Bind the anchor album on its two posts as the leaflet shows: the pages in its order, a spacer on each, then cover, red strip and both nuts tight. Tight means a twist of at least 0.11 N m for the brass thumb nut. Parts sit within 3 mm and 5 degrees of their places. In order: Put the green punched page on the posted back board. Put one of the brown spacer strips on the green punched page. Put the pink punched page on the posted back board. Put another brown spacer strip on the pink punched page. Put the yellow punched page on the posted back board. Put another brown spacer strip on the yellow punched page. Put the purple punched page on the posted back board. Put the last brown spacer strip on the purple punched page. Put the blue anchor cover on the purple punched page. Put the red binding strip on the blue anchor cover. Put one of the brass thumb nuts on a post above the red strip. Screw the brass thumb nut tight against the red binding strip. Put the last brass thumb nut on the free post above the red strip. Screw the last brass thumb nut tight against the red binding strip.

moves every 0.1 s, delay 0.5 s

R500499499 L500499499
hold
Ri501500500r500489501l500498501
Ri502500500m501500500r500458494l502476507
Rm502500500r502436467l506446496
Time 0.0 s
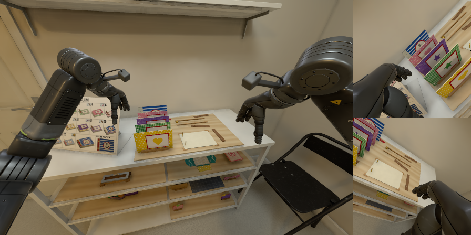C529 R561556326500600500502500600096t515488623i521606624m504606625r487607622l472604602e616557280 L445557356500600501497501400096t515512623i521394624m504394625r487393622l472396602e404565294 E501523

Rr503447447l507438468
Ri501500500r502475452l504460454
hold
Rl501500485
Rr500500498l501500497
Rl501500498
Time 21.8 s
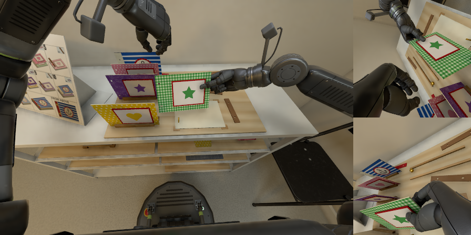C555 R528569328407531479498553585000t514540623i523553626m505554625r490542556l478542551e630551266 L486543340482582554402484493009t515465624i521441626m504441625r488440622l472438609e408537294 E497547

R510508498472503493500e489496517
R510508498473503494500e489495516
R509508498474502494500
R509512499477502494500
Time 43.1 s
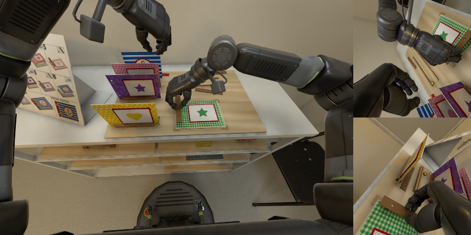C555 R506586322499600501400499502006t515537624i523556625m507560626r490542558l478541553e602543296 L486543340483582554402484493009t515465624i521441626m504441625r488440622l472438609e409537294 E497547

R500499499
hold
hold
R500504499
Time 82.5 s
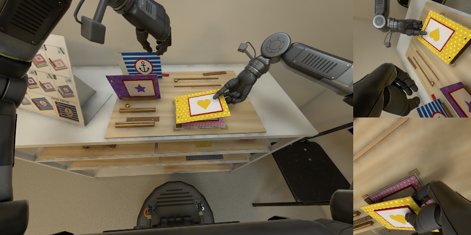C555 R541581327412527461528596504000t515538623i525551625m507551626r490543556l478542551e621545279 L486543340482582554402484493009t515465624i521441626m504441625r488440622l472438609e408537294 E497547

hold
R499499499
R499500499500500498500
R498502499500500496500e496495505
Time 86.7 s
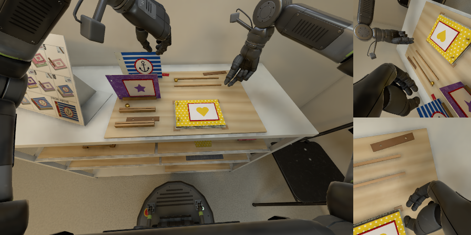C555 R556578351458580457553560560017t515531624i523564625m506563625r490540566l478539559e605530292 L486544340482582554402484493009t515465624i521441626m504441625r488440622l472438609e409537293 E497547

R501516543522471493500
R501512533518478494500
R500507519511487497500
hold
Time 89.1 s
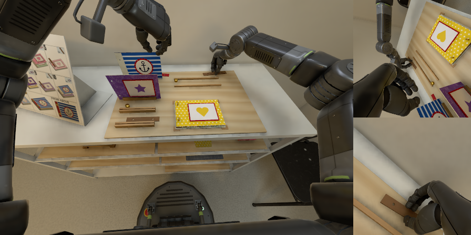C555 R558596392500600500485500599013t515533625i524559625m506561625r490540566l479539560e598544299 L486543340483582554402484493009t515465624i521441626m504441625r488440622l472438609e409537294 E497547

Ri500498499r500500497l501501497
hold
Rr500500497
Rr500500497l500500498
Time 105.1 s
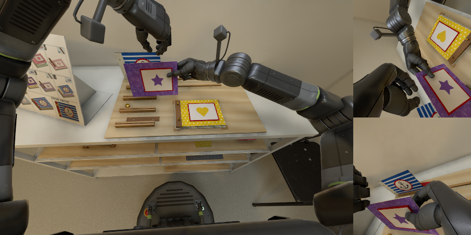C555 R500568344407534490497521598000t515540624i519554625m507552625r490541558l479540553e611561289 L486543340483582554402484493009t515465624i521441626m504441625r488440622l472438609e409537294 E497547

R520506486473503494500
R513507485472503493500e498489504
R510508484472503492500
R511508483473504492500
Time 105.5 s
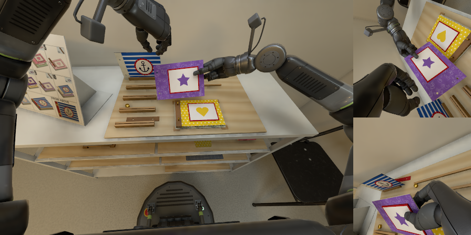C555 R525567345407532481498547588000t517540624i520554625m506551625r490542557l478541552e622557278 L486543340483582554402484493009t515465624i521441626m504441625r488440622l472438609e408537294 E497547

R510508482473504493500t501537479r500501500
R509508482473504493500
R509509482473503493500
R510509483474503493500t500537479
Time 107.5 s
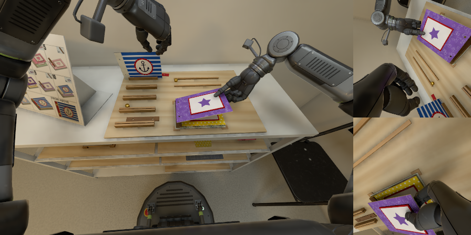C555 R541579327410525463523597512000t515540624i520554625m506552625r490543556l478542551e623552277 L486543340482582554402484493009t515465624i521441626m504441625r488440622l472438609e409537294 E497547

R499502500
hold
hold
hold
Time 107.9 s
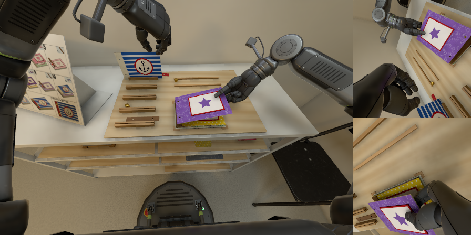C555 R541579327410526464519596522000t515540624i519554625m506552625r490543556l478542551e625552275 L486543340482582554402484493009t515465624i521441626m504441625r488440622l472438609e409537294 E497547

hold
Rt497536480i500480490
R498499498
hold
Rt497536480i499482491
hold
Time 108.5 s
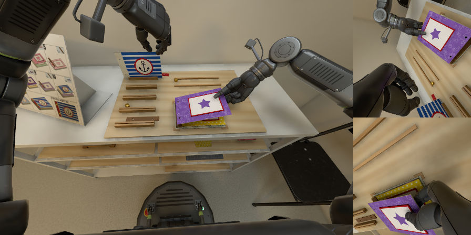C555 R541580327410526464519596522000t515540624i519554625m506552625r490543556l478542551e625553274 L486543340482582554402484493009t515465624i521441626m504441625r488440622l472438609e409537294 E497547

Ri499484492
Ri498486494m498479487
R500498499498500499500i497490495
R500496500495501498500i497497499m498477486
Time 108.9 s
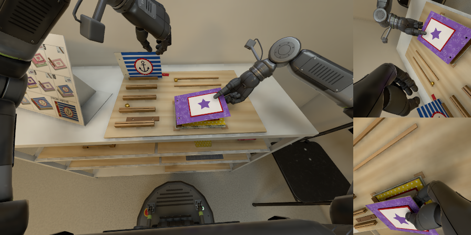C555 R541580327410526464519596522000t514540624i521554625m506552625r490543556l478542551e625553274 L486543340482582554402484493009t515465624i521441626m504441625r488440622l472438609e409537294 E497547

R500495500493502498500t502536480i497493497m498477485
R500495500492502498500t502536481i498490496
R500497500493501498500
R500499500
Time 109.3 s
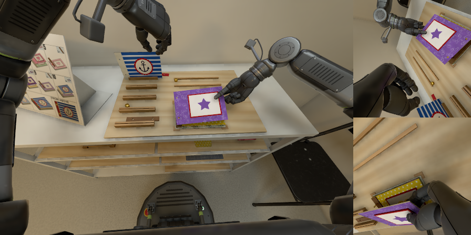C555 R541580327410526464519596522000t511540624i525550624m506554626r490543556l478542551e625553274 L486543340482582554402484493009t515465624i521441626m504441625r488440622l472438609e409537294 E497547

R501502499t503536480i497492496
R501502499
R501502499t504537480i497493497
R500500499
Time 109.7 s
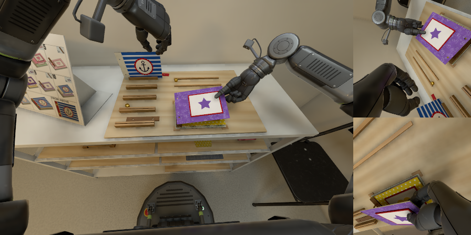C555 R541579327410525464522597512000t511540624i524552624m506554626r490543556l478542551e624552277 L486543340482582554402484493009t515465624i521441626m504441625r488440622l472438609e409537294 E497547

Rt505536481i497491496
hold
hold
R499496499497501499500
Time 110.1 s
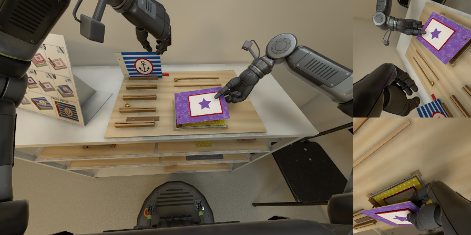C555 R541580327410525463523597510000t511540624i524551624m506554626r490543556l478542551e623552277 L486543340482582554402484493009t515465624i521441626m504441625r488440622l472438609e409537294 E497547

R499494500494501498500i497489496m498477485
R499494501492501498500
R500496501490502497500
R500498500489502497500t505537480i497489494m498476484
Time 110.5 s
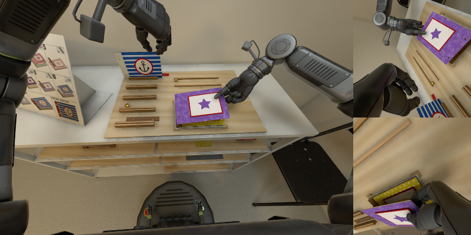C555 R542580327410525463523597510000t511540624i524552624m506554626r490543556l478542551e623552277 L486543340482582554402484493009t515465624i521441626m504441625r488440622l472438609e409537294 E497547

R500498500490502497500
R500499500494501498500
R500501500
R499503499t506537480i497489495
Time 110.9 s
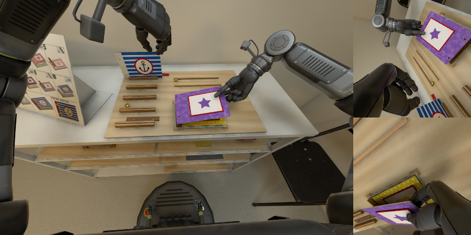C555 R541579328410524463525597501000t512539624i524552625m507554626r490543556l478542551e622552279 L486543340483582554402484493009t515465624i521441626m504441625r488440622l472438609e409537294 E497547

R498503499
hold
hold
hold
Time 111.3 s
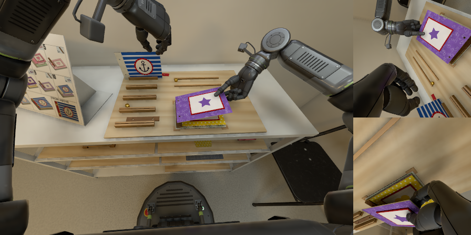C555 R541579328410523462529595489000t512539624i524552624m506553626r490543556l478542551e619551282 L486543340482582554402484493009t515465624i521441626m504441625r488440622l472438609e409537294 E497547

R500497498502500502500
R500495497504500504500t507537480
R500496497
R499500498
R499503499
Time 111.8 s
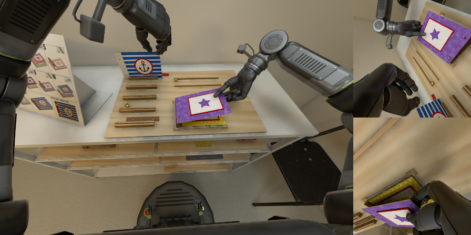C555 R541580328410523462529595490000t512539624i524552624m506553626r490543556l478542551e619552282 L486543340482582554402484493009t515465624i521441626m504441625r488440622l472438609e409537294 E497547

R499503499
R499501499
hold
hold
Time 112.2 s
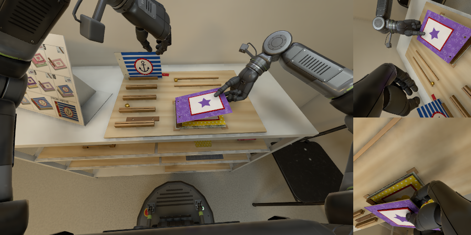C555 R541579328410521463526596493000t513539624i524553625m506553625r490543556l478542551e620552281 L486543340482582554402484493009t515465624i521441626m504441625r488440622l472438609e408537294 E497547

R499496499504501501500
R500493499508502502500
R500495499
R500499499503501501500
R499503500
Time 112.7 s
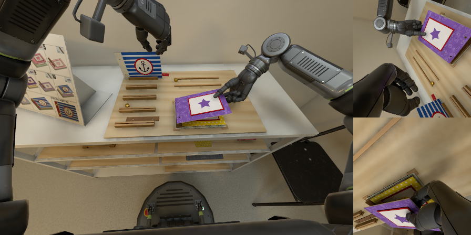C555 R541580328410521463526596493000t513539624i524553625m506553625r490543556l478542551e620553281 L486543340482582554402484493009t515465624i521441626m504441625r488440622l472438609e409537294 E497547

R499503500
Rt507537480i497487494
hold
hold
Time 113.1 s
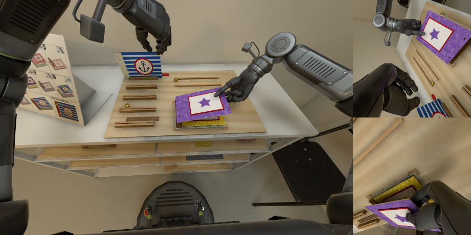C555 R541579328409522466524597499000t513539624i524553625m506553625r490543556l478542551e622552278 L486543340482582554402484493009t515465624i521441626m504441625r488440622l472438609e409537294 E497547

R499499497
R499499496500499500500
hold
hold
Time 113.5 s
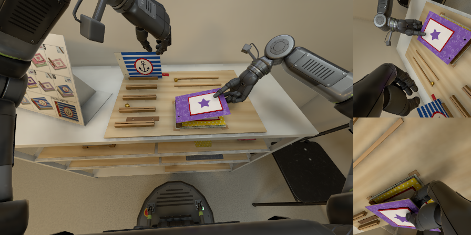C555 R541580328408522466523597500000t514539624i525553624m506553625r490543556l478542551e622553278 L486543340482582554402484493009t515465624i521441626m504441625r488440622l472438609e409537294 E497547

R499500499
R500502499
R500504499
R499504499
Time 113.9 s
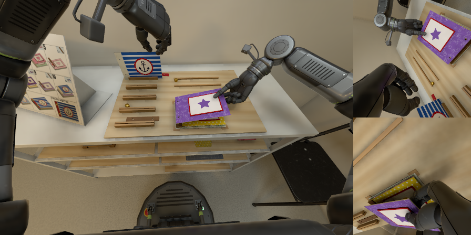C555 R541580327409522466523597500000t514539624i525553624m506553625r490543556l478542551e622553278 L486543340482582554402484493009t515465624i521441626m504441625r488440622l472438609e409537294 E497547

Rt508538480
hold
hold
R499499499500500499500
R498501500500500498500
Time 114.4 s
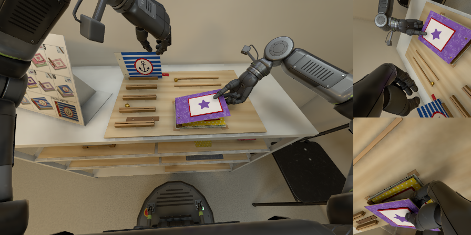C555 R541582327409522465523597500000t514539624i525553624m506553625r490543556l478542551e622554278 L486543340482582554402484493009t515465624i521441626m504441625r488440622l472438609e409537294 E497547

hold
R498500500500500499500t505529486i496490496m499482489
R499499499t502510497i499497499m500493497
Rt500499500i500501500m500501500
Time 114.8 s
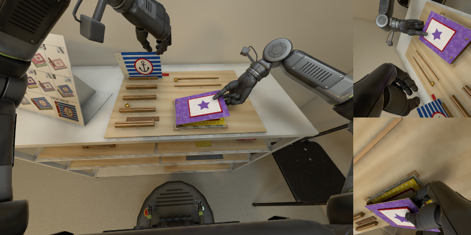C555 R541582327409522466523597500000t514539624i525553625m506553625r490543556l478542551e622554278 L486543340482582554402484493009t515465624i521441626m504441625r488440622l472438609e409537294 E497547

Rt500499500i501501500m500501500
Rt500499500i500502500m499502500
Rt500499500i500502500m500502500
Rt500495500i500506500m500506500r500499501l500499501
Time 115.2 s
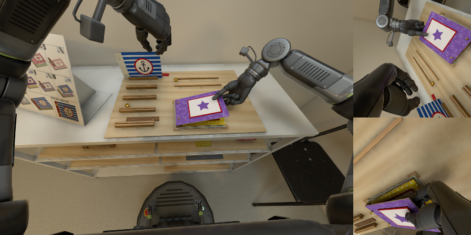C555 R541583328409523465525597500000t514539624i525553625m506553625r490543556l478542551e622554278 L486543340482582554402484493009t515465624i521441626m504441625r488440622l472438609e409537294 E497547

Rt501495499i500506500m500507499r500500503l500500503
R499498499t501497499i499505500m500504499r500498506l500499504
Rr500499504l501497504
R500498499500500499500t500498500i499503500m501502500r500498506l501498505
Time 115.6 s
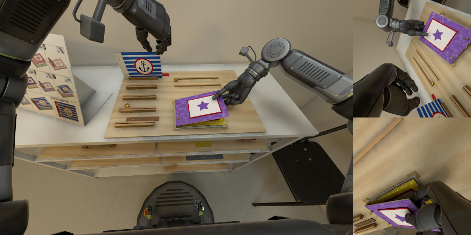C555 R541583327409524465525597500003t514537625i525555625m506555626r490543556l478542551e622554278 L486543340482582554402484493009t515465624i521441626m504441625r488440622l472438609e409537294 E497547

R502499499500500494500i499502500r500499505l500500503
R505499500501500488500t500496500i500503500m500503500r500498503l500500503e495488507
R508499500501500484500m500502500r500500502
R511498500501500484500
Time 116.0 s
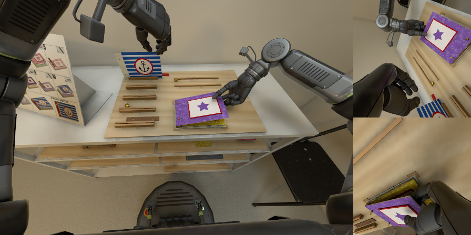C555 R541583327409524465525597500014t515533624i525561625m506562625r490542559l478541553e622554278 L486543340482582554402484493009t515465624i521441626m504441625r488440622l472438609e409537294 E497547

R515498500500500487500
R517498500500500490500
R518498499501500492500
R518498499501500493500
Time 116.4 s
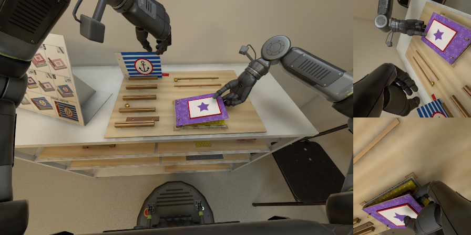C555 R543583328412533466536593500020t515530624i524564625m506565625r490540565l478539558e621550280 L486543340482582554402484493009t515465624i521441626m504441625r488440622l472438609e408537294 E497547

R511498499
R504498499
hold
hold
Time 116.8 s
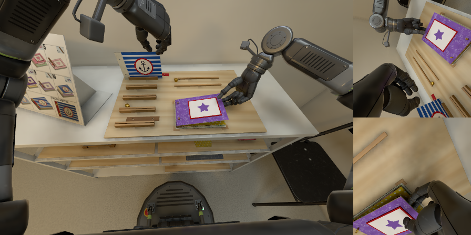C555 R548584328419547466550587500022t515529624i524565625m506566625r490540566l478539559e620548280 L486543340482582554402484493009t515465624i521441626m504441625r488440622l472438609e409537294 E497547

hold
R501483499502497499500t500499500i500501500m500501500 L489483496
R500470498505493499500t500496500i500503500m500503500 L479467493
R486472497514484498500t500494500i500505500m500505500 L472456491
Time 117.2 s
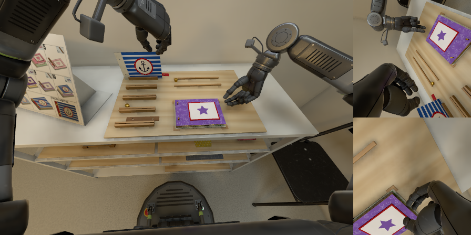C555 R554584328422552466555583501022t515529624i524565625m506566625r490540566l478539559e621547279 L486543340482582554402484493009t515465624i521441626m504441625r488440622l472438609e409537294 E497547

R470487495521475497500t500497500i500503500m500503500 L471459491
R462494495525470496500t500493500i500507500m500507500e488490512 L471459493
R460496494526469496500t500497500i500503500m500503500 L473461495
R460497493526469496500t500492500i500508500m500508500 L479467495
R459498493527469496500t500498500i500502500m500502500 L485475496
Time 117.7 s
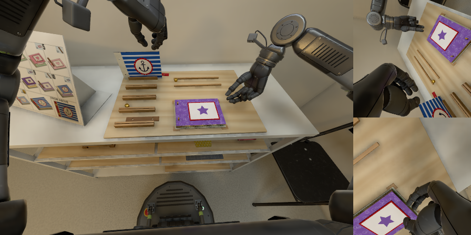C555 R554578328423554464555583506024t515528624i524566625m506566625r490540566l478539559e621545279 L482537339483582554402484493009t515465624i521441626m504441625r488440622l472438609e407534292 E497547

R459497493527469497500t500493500i500507500m500507500 L492486498
R459497493526469497500t500498500i500502500m500502500 L497495499
R460498492525469497500t500492500i500507500m500507500
R459498491525469497500t501498500i500501500m500501500e483497513
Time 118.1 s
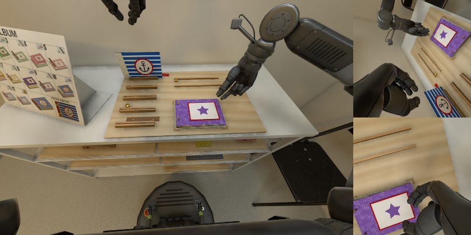C555 R542576326442570458548571552037t515521624i524573625m506573625r490540566l478539559e617541284 L471521337483582554402484493009t515465624i521441626m504441625r488440622l472438609e405527289 E497547

R457499490523468497500t501493500i500506500m500506500e481497514
R455501490521466497500t500498500i499502500m500501500e480500515
R453505490517463498500t500493500i499507500m500507500e476504516
R452508490514462497500t500499500i500501500m500501500
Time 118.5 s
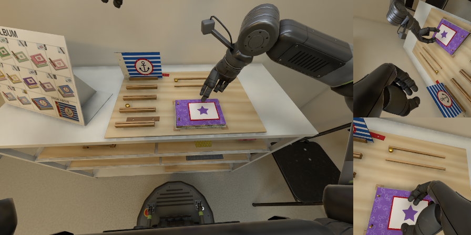C555 R525576324466589469514538592048t514515624i524579625m507579625r490540566l478539559e610540291 L467515336483582554402484493009t515465624i521441626m504441625r488440622l472438609e405524288 E497547

R452509491510462497500t500494500i500506500m500507500
R450510491507461496500t500492500i500508500m500508500
R451512492505461496500
R450513491505460495500
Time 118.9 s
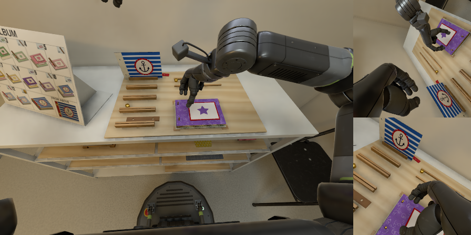C555 R510577322480597484475510596058t515510624i524583625m507583625r490540566l478539559e603539295 L467514336483582554402484493009t515465624i521441626m504441625r488440622l472438609e405524288 E497547

R451512491504460495500
R452510491504461495500
R457508491503466496500
R467505493503474498500e459504503
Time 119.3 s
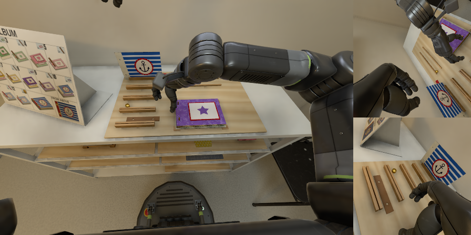C555 R491581319492599492429500570070t515505624i524589625m507590626r490540566l478539559e590542303 L467514336482582554402484493009t515465624i521441626m504441625r488440622l472438609e405524288 E497547

R482502496502484499500
R495500498
hold
hold
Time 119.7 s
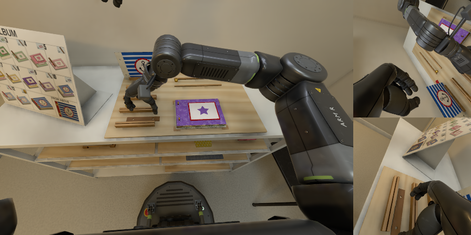C555 R471586317503600496402504520079t515500624i523594625m507594626r490540566l478539559e569546309 L467514336483582554402484493009t515465624i521441626m504441625r488440622l472438609e405523287 E497547

hold
hold
hold
R502499500 L502499499
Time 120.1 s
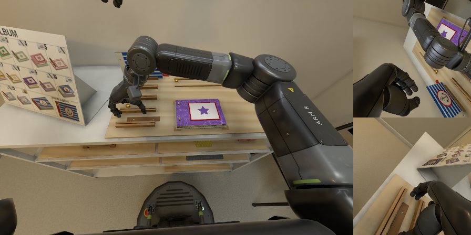C555 R462588315507600500400507495079t515500624i523594625m507594625r490540566l478539559e558547310 L467515336483582554402484493009t515465624i521441626m504441625r488440622l472438609e405524287 E497547

L503499499
hold
hold
R501499499
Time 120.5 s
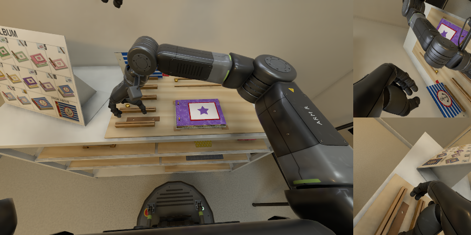C555 R462588315506600500400506495079t515500624i523594625m507594625r490540566l478539559e559547310 L467515336483582554402484493009t515465624i521441626m504441625r488440622l472438609e405524287 E497547

hold
R501504499
R501514498500502500500
R502519498
